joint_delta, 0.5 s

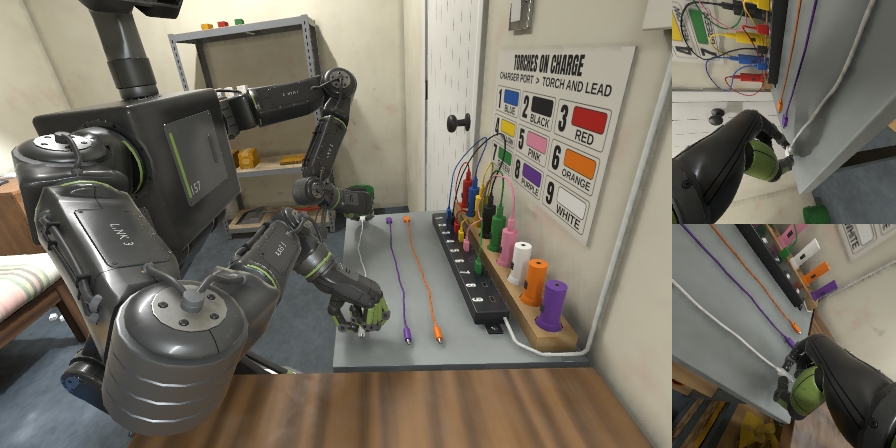R joints 70 41 -101 130 24 -96 86, 391 -154 811, 3 -26 -97, 100 5 2, 0, tips 18 35 106, 19 57 107, 6 43 65, -10 41 58, -21 40 53. L joints 98 28 -145 132 36 -104 107, 369 284 823, 2 70 -71, -100 -4 -7, 3, tips 13 -34 124, 17 -61 126, 6 -44 65, -10 -41 57, -22 -41 52. Torso joints 383. Base. Camera 446 -584 1241, -16 88 -44, 99 12 -11

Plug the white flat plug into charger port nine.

R522493524519538472494499t500501500i500497500m500501500r500502500l500500501 L538503518525535495486497t501496499i500507498m500500500r500499501l500500501 B500500500
